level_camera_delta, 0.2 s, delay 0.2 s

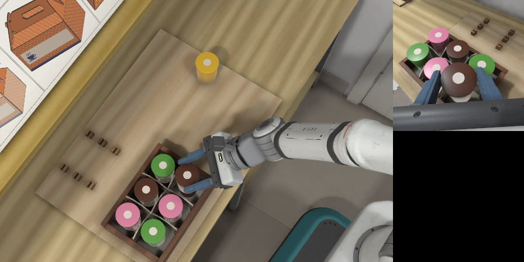R -19 1184 323, -78 60 -16, -20 0 98, 53. Base. Camera 1334, 0 94 34, 100 0 0

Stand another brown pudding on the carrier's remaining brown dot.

R500543500500500500493 B500500500
